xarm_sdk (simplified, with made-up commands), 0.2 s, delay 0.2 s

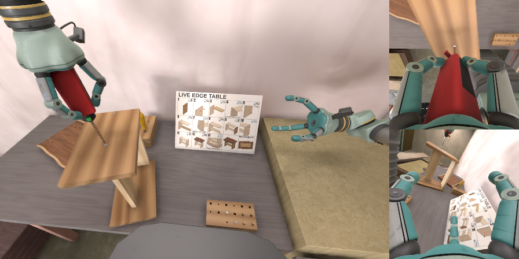R 531 -255 1190, -6 100 0, 100 6 -2, 134, tips 0 -75 147, 65 38 147, -65 37 147. L 377 286 1331, 2 0 -100, 51 -86 1, 39, tips 0 24 145, 20 -16 146, -30 -10 146. Base. Head 5 44. Camera 109 8 1536, 71 7 -70, 10 -100 0
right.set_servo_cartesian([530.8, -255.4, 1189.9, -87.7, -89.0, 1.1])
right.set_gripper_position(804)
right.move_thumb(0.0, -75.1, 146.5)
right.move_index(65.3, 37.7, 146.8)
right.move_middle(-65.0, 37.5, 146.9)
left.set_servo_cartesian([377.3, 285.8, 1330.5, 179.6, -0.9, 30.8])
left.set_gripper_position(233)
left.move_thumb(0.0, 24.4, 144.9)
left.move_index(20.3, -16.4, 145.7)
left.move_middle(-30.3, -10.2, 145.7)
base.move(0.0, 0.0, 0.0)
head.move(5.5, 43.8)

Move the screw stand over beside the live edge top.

right.set_servo_cartesian([530.1, -255.9, 1189.8, -86.5, -89.0, -0.2])
right.set_gripper_position(806)
right.move_thumb(0.0, -75.2, 146.5)
right.move_index(65.7, 38.4, 146.5)
right.move_middle(-65.8, 37.9, 146.7)
left.set_servo_cartesian([375.8, 285.1, 1334.7, 179.5, -1.0, 30.6])
left.set_gripper_position(143)
left.move_thumb(0.0, -7.6, 125.9)
left.move_index(-18.7, 9.6, 112.7)
left.move_middle(16.3, 9.3, 114.4)
base.move(-0.1, 0.2, 0.0)
head.move(5.4, 43.8)
